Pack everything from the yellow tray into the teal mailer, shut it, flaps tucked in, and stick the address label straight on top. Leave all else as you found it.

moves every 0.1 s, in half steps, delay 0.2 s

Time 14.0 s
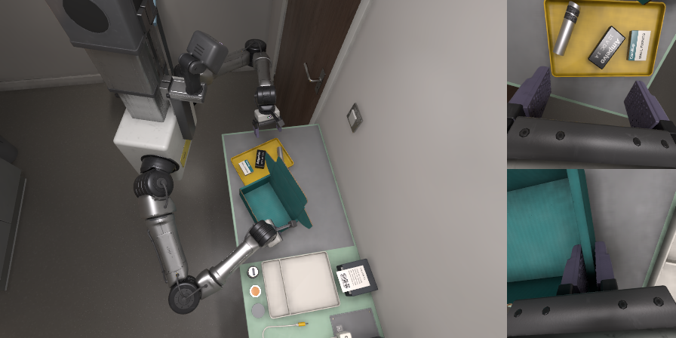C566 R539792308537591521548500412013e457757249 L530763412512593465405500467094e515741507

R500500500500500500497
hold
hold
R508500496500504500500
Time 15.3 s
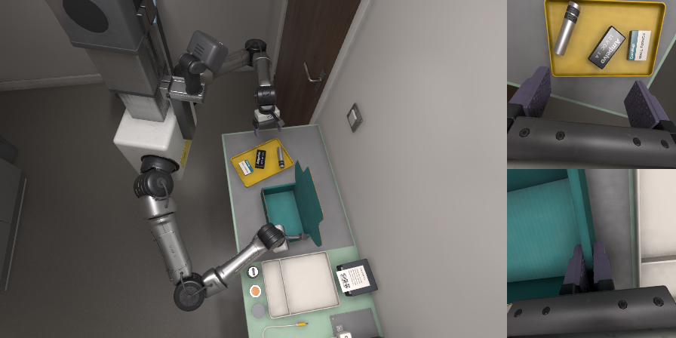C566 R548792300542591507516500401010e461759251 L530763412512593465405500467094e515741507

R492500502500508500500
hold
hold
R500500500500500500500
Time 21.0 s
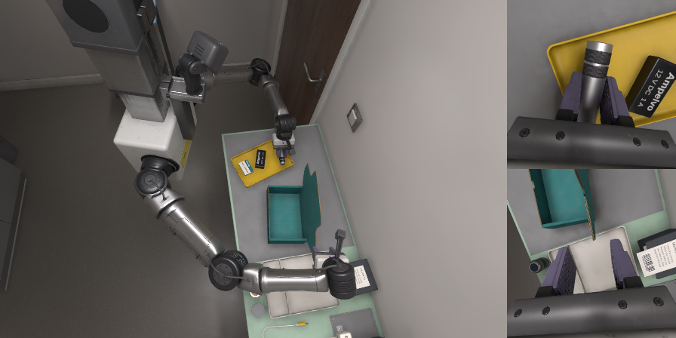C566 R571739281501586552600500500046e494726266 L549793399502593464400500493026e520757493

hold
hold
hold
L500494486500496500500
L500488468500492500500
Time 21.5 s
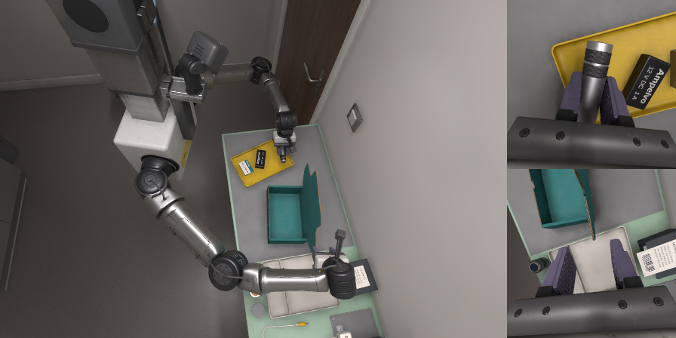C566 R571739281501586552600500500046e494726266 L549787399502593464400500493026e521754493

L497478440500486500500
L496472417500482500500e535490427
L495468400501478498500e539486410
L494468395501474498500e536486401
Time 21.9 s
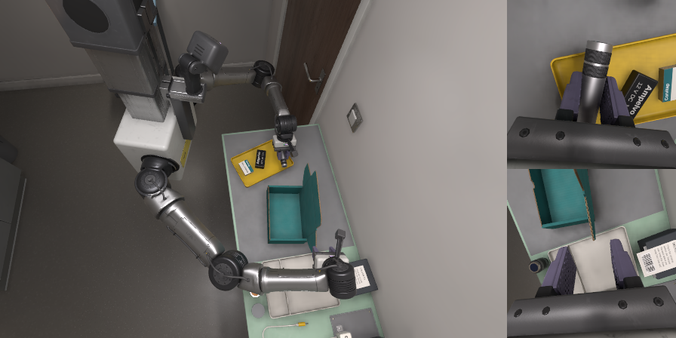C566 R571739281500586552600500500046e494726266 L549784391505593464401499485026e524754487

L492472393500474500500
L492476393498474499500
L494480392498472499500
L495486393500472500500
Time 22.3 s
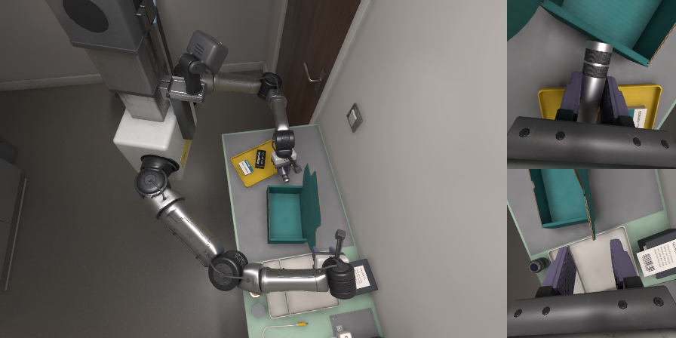C566 R571739281501586552600500500046e494726266 L548778368511594466405500468026e532751466

L499492391500474500500
L501496392500474500500
L505502392498474499500
L510508393498472499500
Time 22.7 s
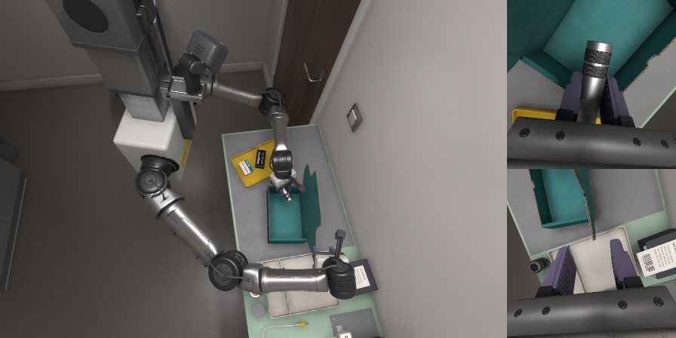C566 R571739281501586552600500500046e494726266 L547776345518594469414500449026e534749442

L516514397498474499500
L520516407501478498500
L517514432501484498500
L512510457498490499500
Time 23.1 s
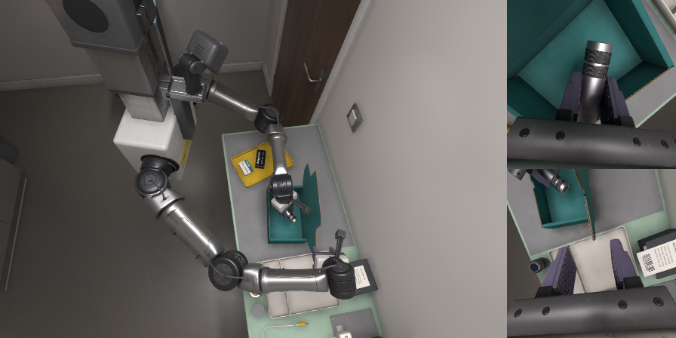C566 R571739281501586552600500500046e494726266 L550778323523594473425500434026e529747418

L507506483
hold
L500500500500500500500
hold
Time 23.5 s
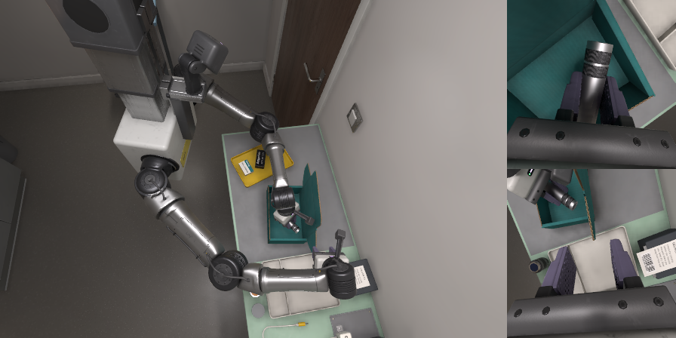C566 R571739281501586552600500500046e494726266 L552780315525593475430500429026e525745407

L500502500
L500510500
L500524500
L500546500
L500564500
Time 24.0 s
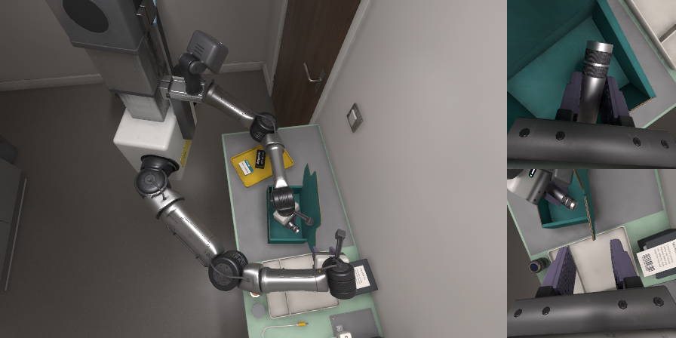C566 R571739281501586552600500500046e494726266 L552781315525593475430500429026e525745407

L500572500
L500568500
L499556502
L499540502
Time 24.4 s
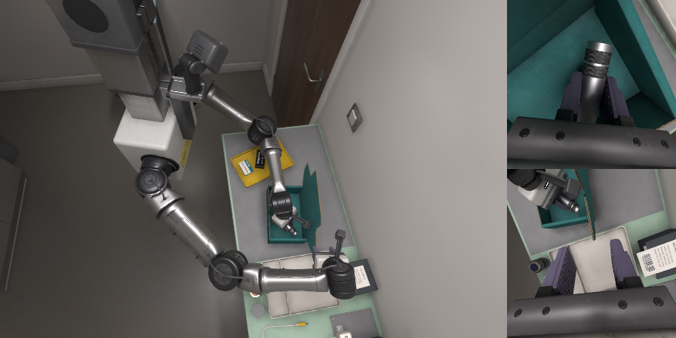C566 R571739281500586552600500500046e494726266 L552794315525593475430500429026e523751407

L500524500
L500512500
hold
L500500500
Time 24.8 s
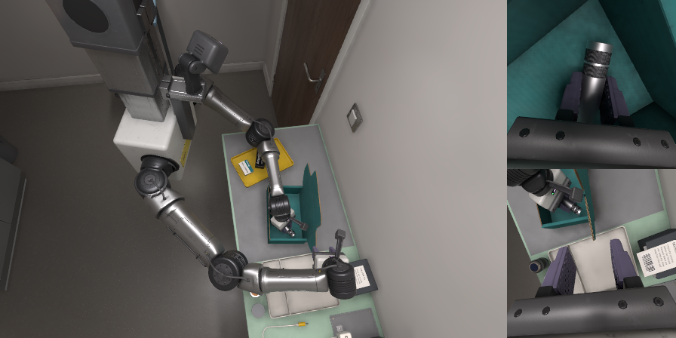C566 R571739281501586552600500500046e494726266 L552802315525593475430500429026e521756406

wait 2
L500500500500500500540
L500502500500500500540
L500500500500500500540
L500498500500500500540
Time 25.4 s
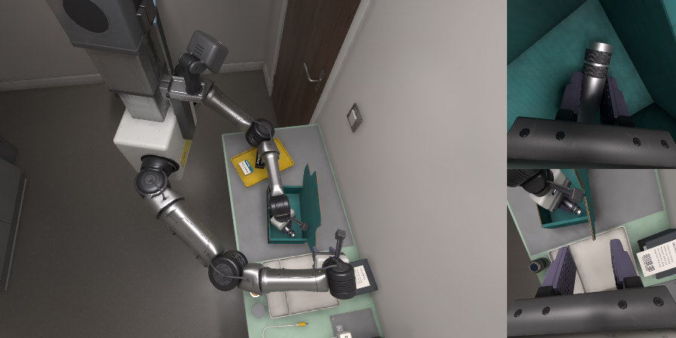C566 R571739281501586552600500500046e494726266 L552802315525593474430500429026e521756406

L500490500500500500532
L500478500
L500454500
L502432501
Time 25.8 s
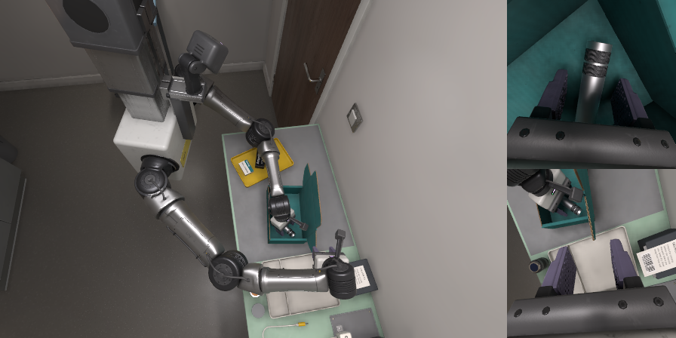C566 R571739281501586552600500500046e494726266 L551801315525593474430500429061e521756406

L498414506500504500500
L494408515500510500500
L486418539500518500500
L480436561500524500500e532488570
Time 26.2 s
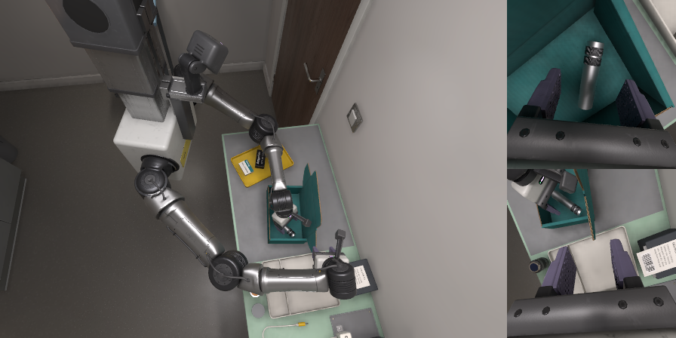C566 R571739281501586552600500500046e494726266 L551786316525593474428500430071e524749408

L473456583502530501500e532502589
L469472595502532501500
L468484601502530501500
L469492602499528502500
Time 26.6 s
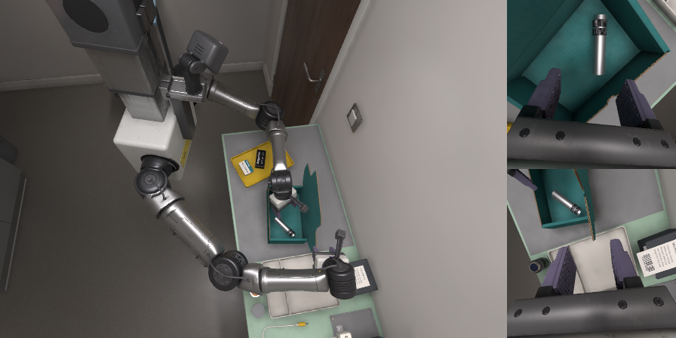C566 R571739281501586552600500500046e494726266 L546773330520593470417500445071e531745421

L469502602499526502500
L468508604502526501500
L468512604502526501500
L468516604502526501500
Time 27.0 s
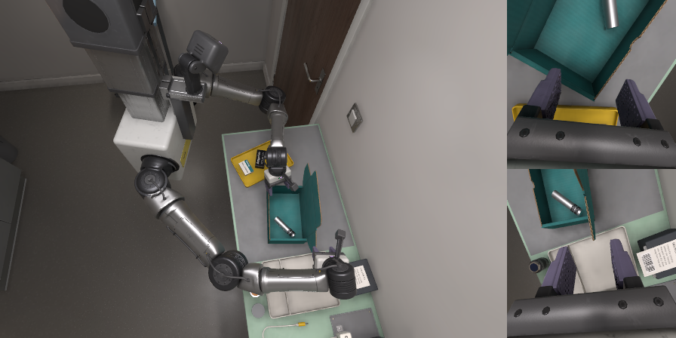C566 R571739281501586552600500500046e494726266 L540772351514593466407500462071e534748444

L469524602502526501500
L468528601501528503500
L470536598501528503500
L471542596500528500500
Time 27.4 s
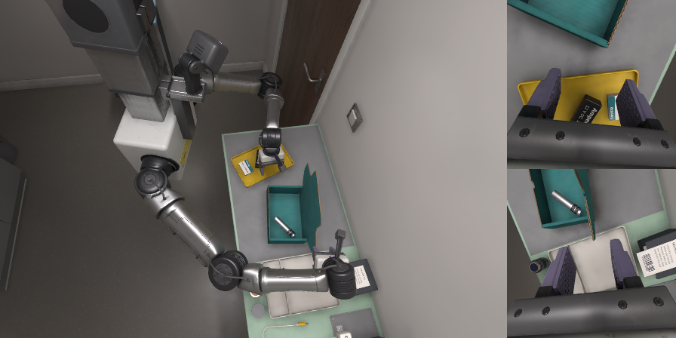C566 R571739281501586552600500500046e494726266 L533775373507593465402501481071e532751466

L472552587500530500500
L476554575502530501500
L483544554502524501500
L490528532500514500500
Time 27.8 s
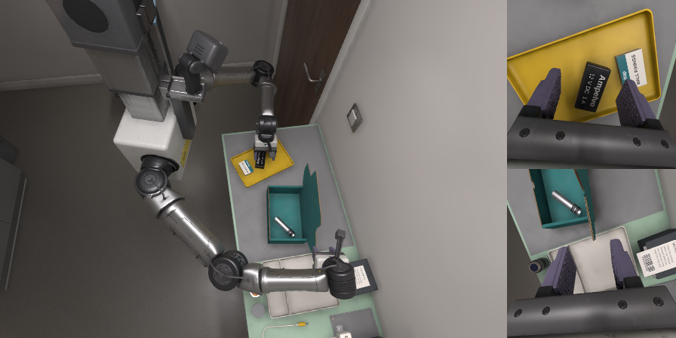C566 R571739281501586552600500500046e494726266 L527784392500593464400500502071e523755487

L495514514500506500500
hold
hold
hold
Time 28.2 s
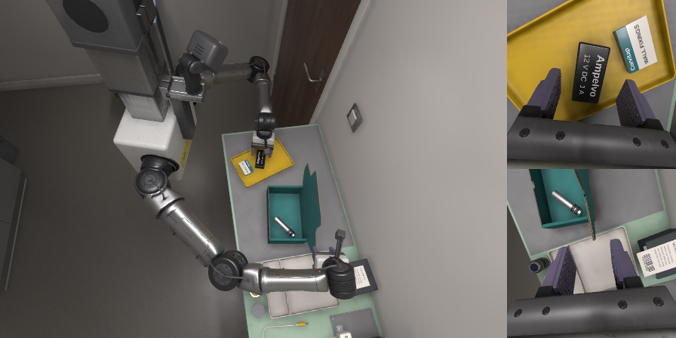C566 R571739281501586552600500500046e494726266 L525789399496593464401500512071e518756496

L499508497500500500493
L501520496
L500534493
L498544492
L500544493500500500493
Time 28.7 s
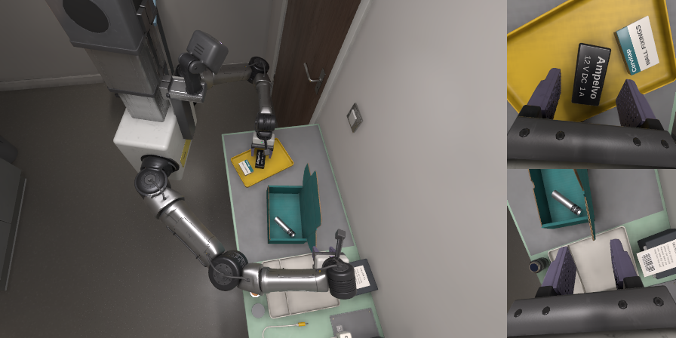C566 R571739281501586552600500500046e494726266 L525791398496593464401500512070e518758495

L500538493
L501528496500500500493
L499518497
L500506500500500500493
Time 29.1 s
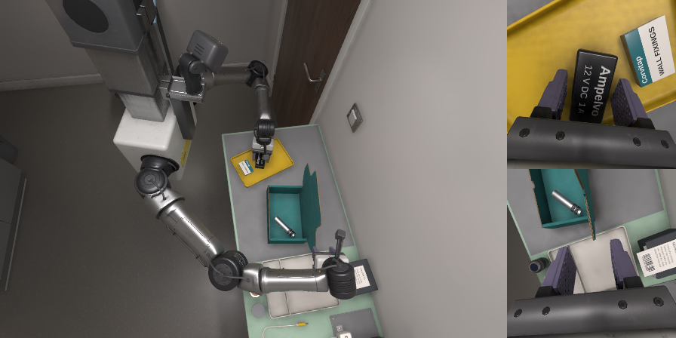C566 R571739281501586552600500500046e494726266 L525800396496593464401500512056e517762494

L500500500
L500498500500500500493
hold
hold
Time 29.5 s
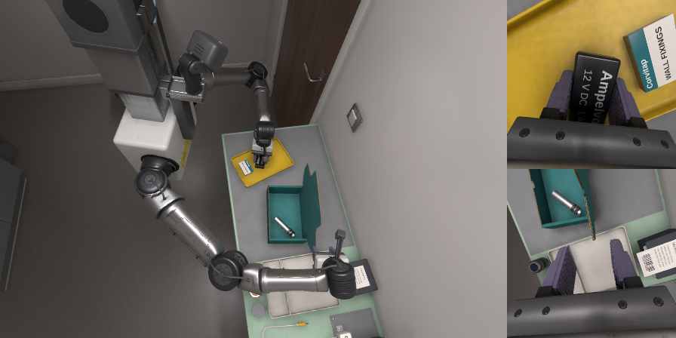C566 R571739281501586552600500500046e494726266 L525802396496593465401500512045e516763493

L500500500500500500504
L500494500
L500480500
L501460498
L502438501
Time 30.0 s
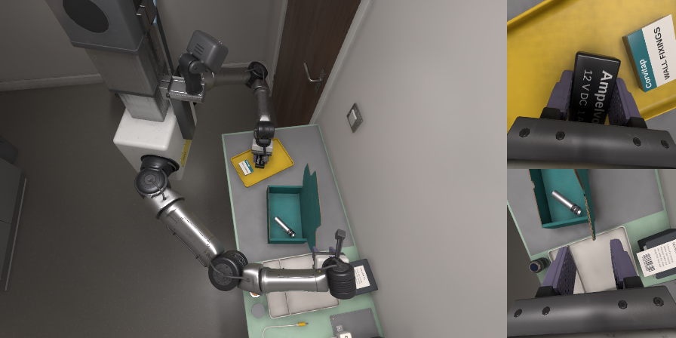C566 R571739281501586552600500500046e494726266 L525802396496593465401500512045e516763493

L500436500
L500450500
L500472500
L500488500
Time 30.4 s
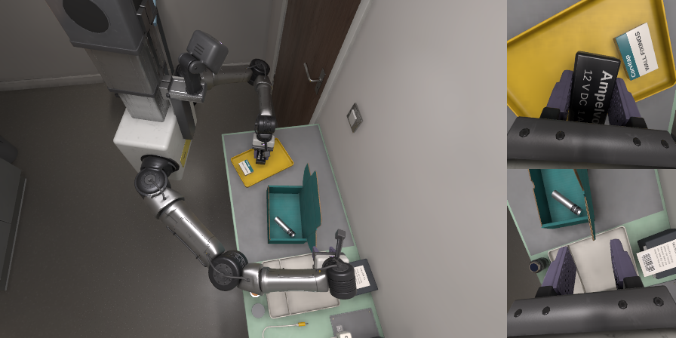C566 R571739281501586552600500500046e494726266 L525790396496593465401500512045e519758493

hold
hold
L505494489500498500500
L514488476500494500500
L527478453500490500500
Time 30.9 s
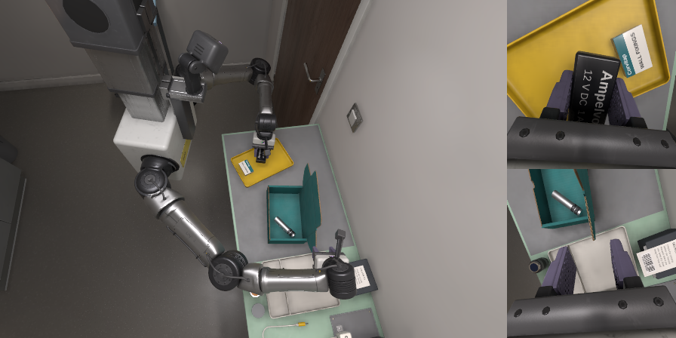C566 R571739281501586552600500500046e494726266 L525787396496593465401500512045e520757493

L536470433500488500500
L540468419500486500500
L543470411498482499500
L543478408498482499500
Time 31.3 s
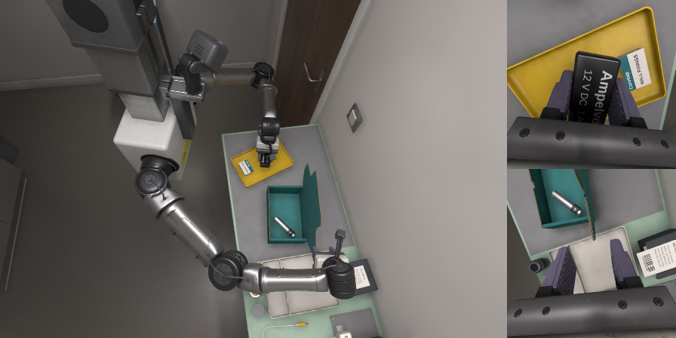C566 R571739281501586552600500500046e494726266 L530783387497593465400499506045e525755484

L542484405500484500500
L543490404501484498500
L545494405499482497500
L546500408498482499500
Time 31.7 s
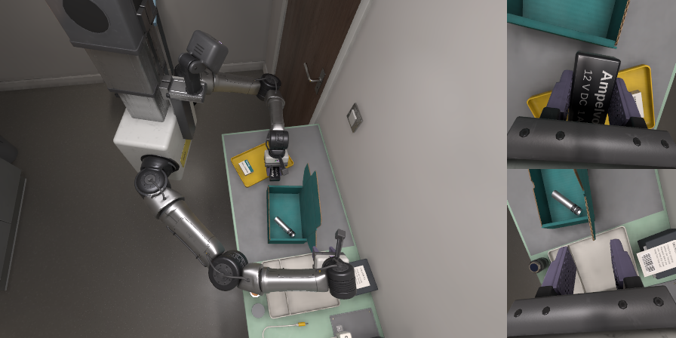C566 R571739281500586552600500500046e494726266 L539778368501593464400499494045e532753464

L547504409498484499500
L548508412500486500500
L547508420500486500500
L535506441499490497500
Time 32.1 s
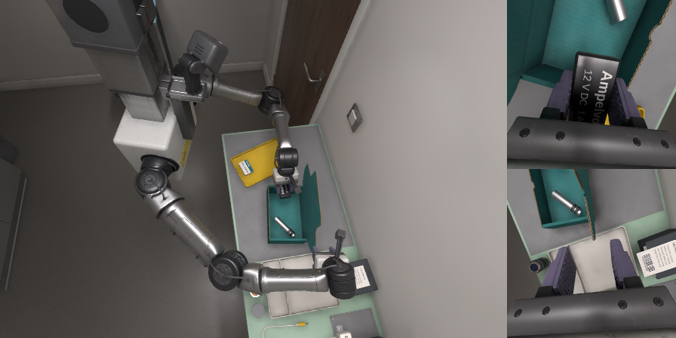C566 R571739281501586552600500500046e494726266 L549778348506593465402499481045e533750443

L524506465499494497500
L512504486
hold
L500500500
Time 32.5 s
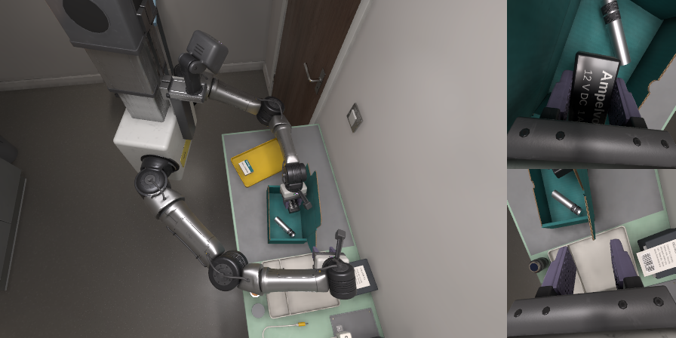C566 R571739281501586552600500500046e494726266 L556779335509593466403500474045e532748429

hold
L500502500
L500510500
L500524500
L500546500
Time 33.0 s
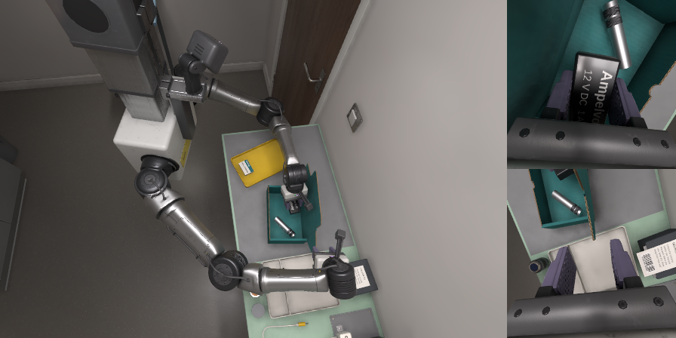C566 R571739281501586552600500500046e494726266 L557780334509593465403500474045e532748429

L499564502
L499572502
L500570500
L500556500
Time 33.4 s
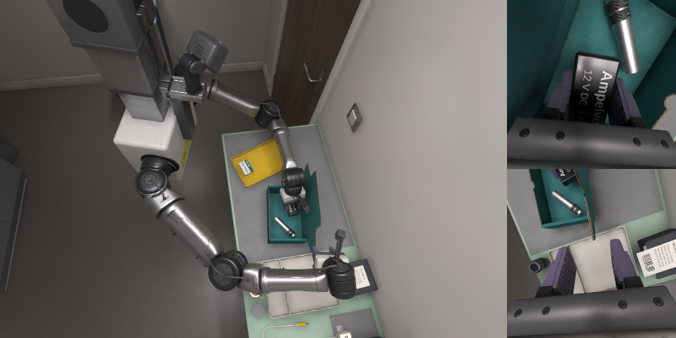C566 R571739281501586552600500500046e494726266 L557788334509593466403500474045e531753429

L500540500
L502522501
L500512500
hold
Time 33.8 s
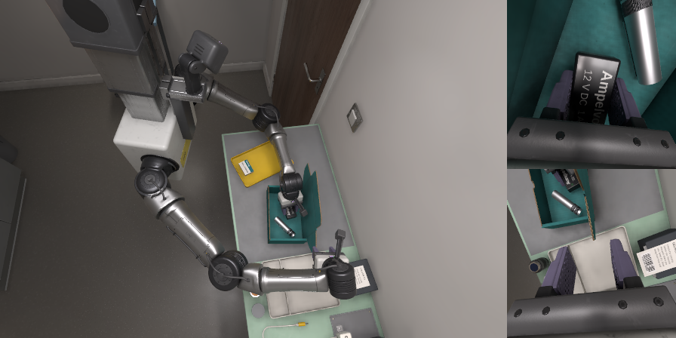C566 R571739281501586552600500500046e494726266 L557801334509593465403500474045e529759429

hold
hold
L500500500500500500527
hold
hold
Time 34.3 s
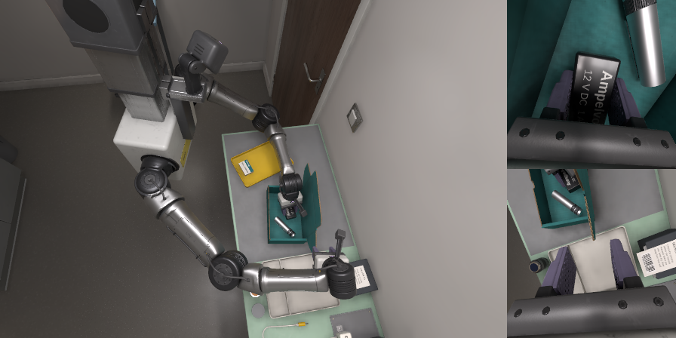C566 R571739281501586552600500500046e494726266 L556802334509593465403500474045e528759428

L502498501
L502488501
L500474500
L500448500
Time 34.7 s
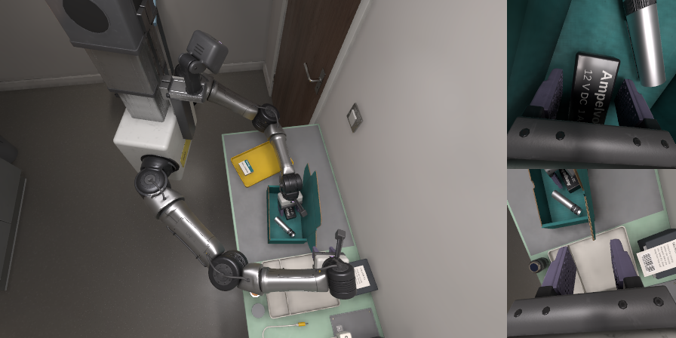C566 R571739281501586552600500500046e494726266 L557802334509593466403500474071e528759428

L499426502
L494410508500498500500
L485406519497496501500
L466422540497494501500
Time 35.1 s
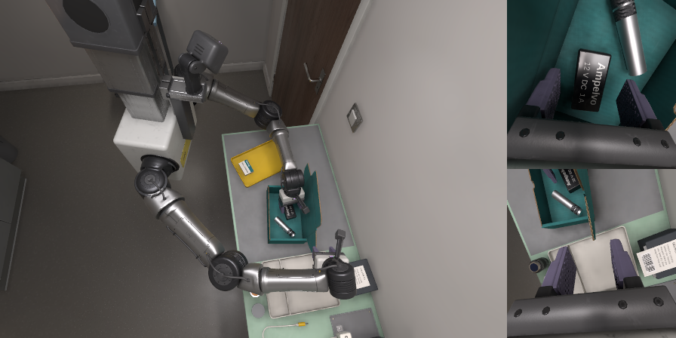C566 R571739281501586552600500500046e494726266 L557792335509593466403500474072e530754429

L450444560498490499500
L437468576497490498500
L430484583496490499500
L424498584497492501500
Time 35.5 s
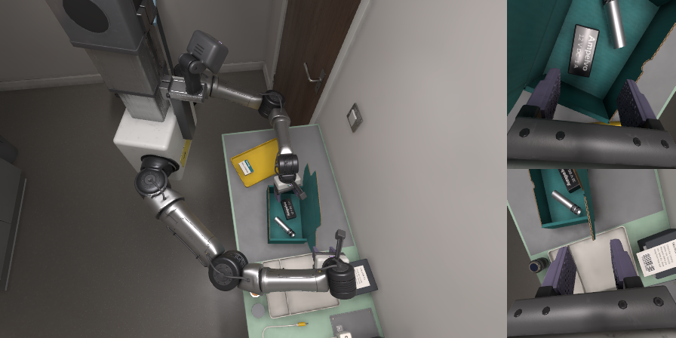C566 R571739281501586552600500500046e494726266 L548775344512593464405501468072e534748438

L422506583497492501500
L422516583498492499500
L423524585498492499500
L425530582497492501500
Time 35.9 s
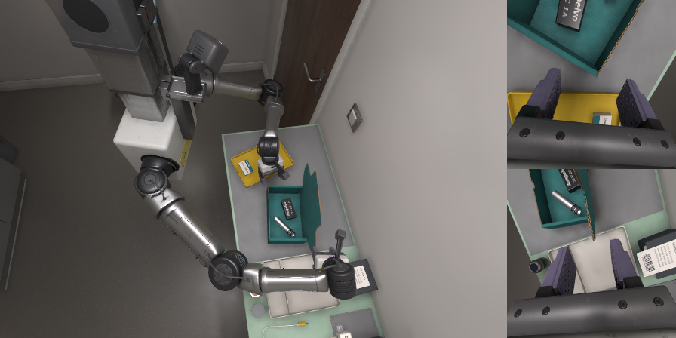C566 R571739281501586552600500500046e494726266 L533774362516591462407500462072e533751456

L427538579497492501500
L430548571497492501500
L439554562497492501500
L456548543499492502500
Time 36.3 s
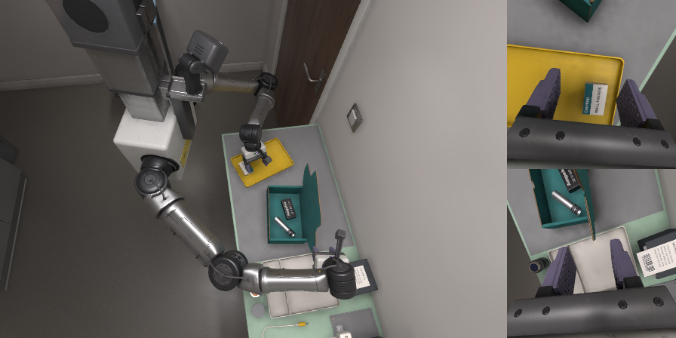C566 R571739281501586552600500500046e494726266 L517780379519590461410500457072e528758472

L475534526500494500500
L490518510
L498506503
hold
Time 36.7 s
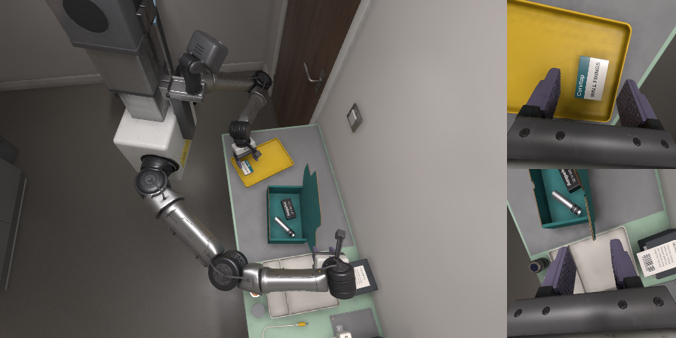C566 R571739281501586552600500500046e494726266 L509789387521590461412500452072e522765481

hold
L501508498500500500493
L502518497
L503534495
L504544493
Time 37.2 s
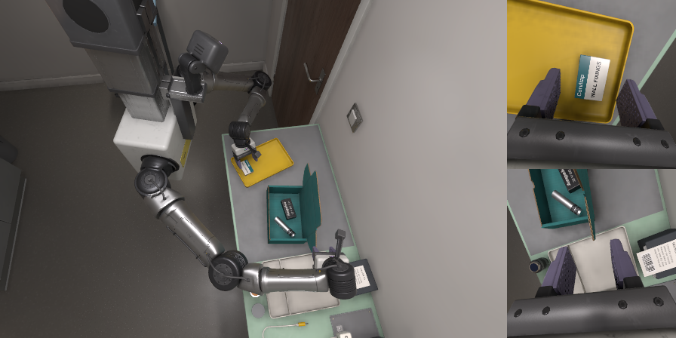C566 R571739281501586552600500500046e494726266 L509790387521590461412500452072e521766482

L502544494
L502538494500500500493
L503526495
L502516497500500500493
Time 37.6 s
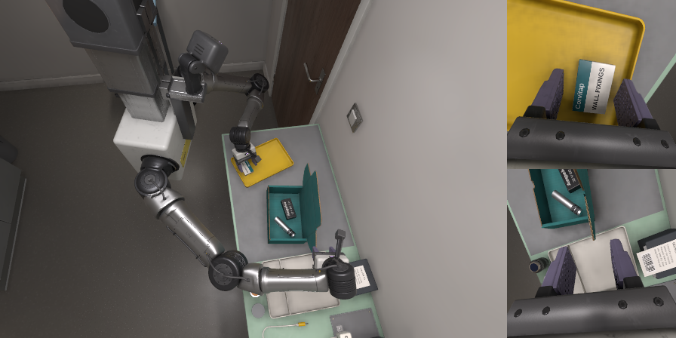C566 R571739281501586552600500500046e494726266 L510798386521590461412500452065e518770482

hold
L500502500500500500493
hold
L500500500500500500493
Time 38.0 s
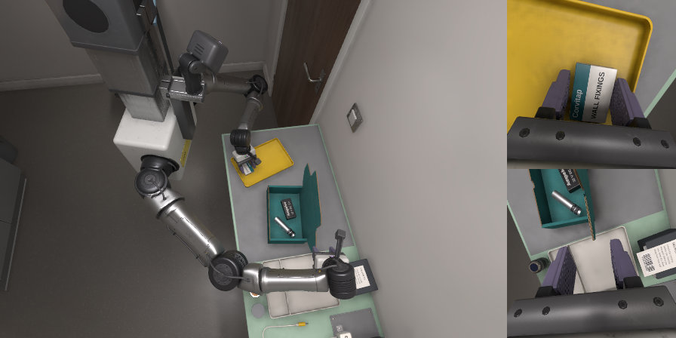C566 R571739281501586552600500500046e494726266 L510802385521590461412500452047e517773482

L500498500
L500486500500500500493
L500470500
L500448500e522472493
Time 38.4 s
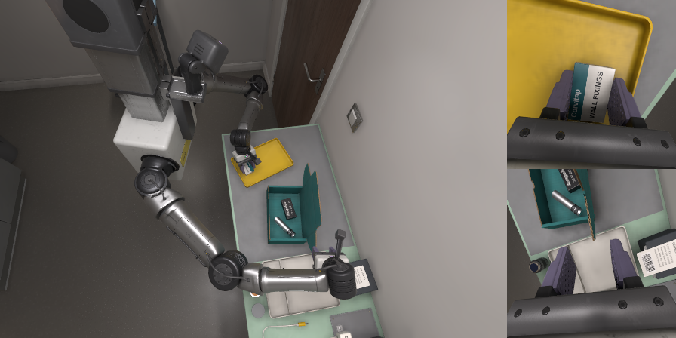C566 R571739281501586552600500500046e494726266 L510802385521590461412500452045e517772482

L502436501e527462489
L502442501
L501460498
L498480499
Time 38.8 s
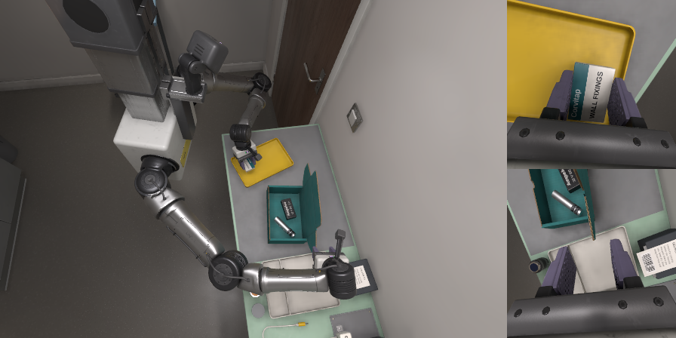C566 R571739281501586552600500500046e494726266 L510791385521590461412500452045e521767481

hold
hold
hold
L508496488
L518490476500502500500
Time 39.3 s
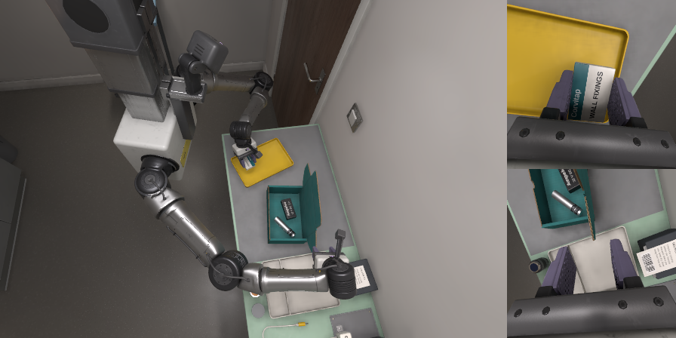C566 R571739281501586552600500500046e494726266 L510787385521590461412500452045e523764479

L534480458500506500500
L549472442500508500500
L560468429498510499500
L563468422498510499500
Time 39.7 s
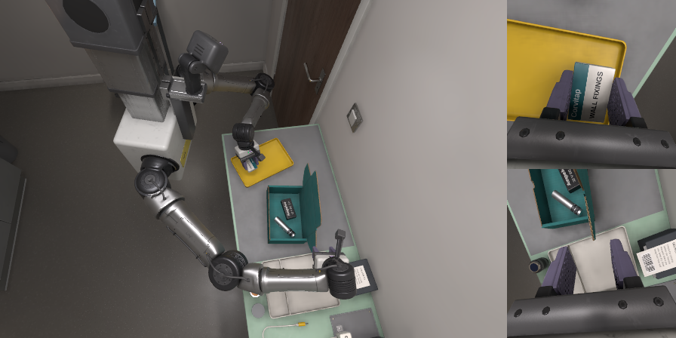C566 R571739281501586552600500500046e494726266 L512786382520590461412500453045e525763475

L563470422498510499500
L565472421500510500500
L569476423500510500500
L569480423498510499500
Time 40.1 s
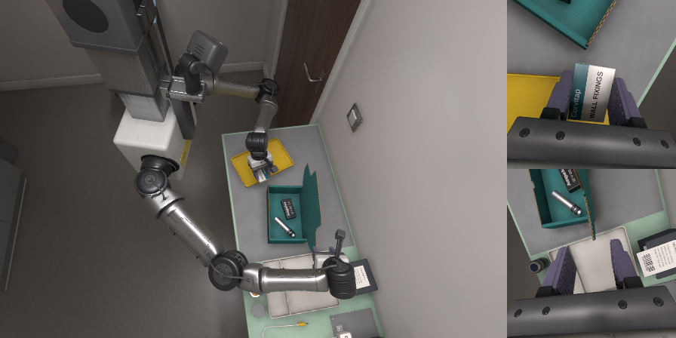C566 R571739281501586552600500500046e494726266 L527778365517590460408500461045e530757462

L572484423498510499500
L572488426498508499500
L571492430498508499500
L566496438498508499500
